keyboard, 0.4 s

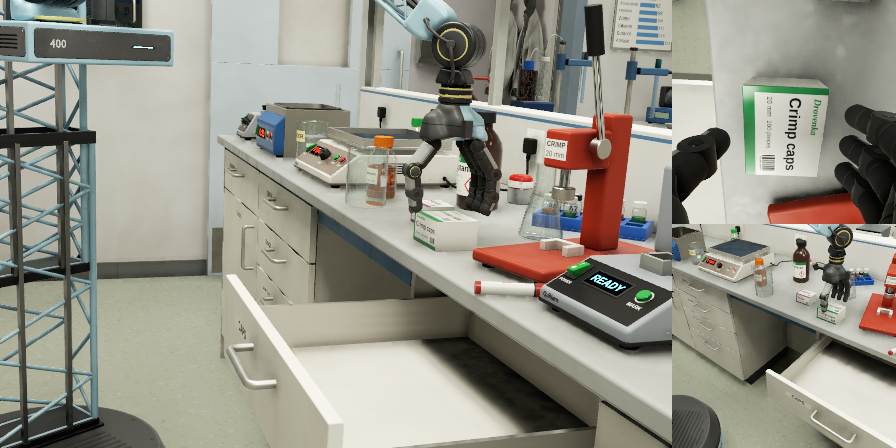R 215 253 1494, 0 100 0, 95 0 30, 101, tips 0 -62 176, 30 62 178, 0 62 178, -30 63 178. Camera 1269, 1 20 98, 100 -5 0

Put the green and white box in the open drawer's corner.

> f30 x7 thumb 0 -1 0 index 0 -5 0 middle 0 -5 0 ring 0 -5 0
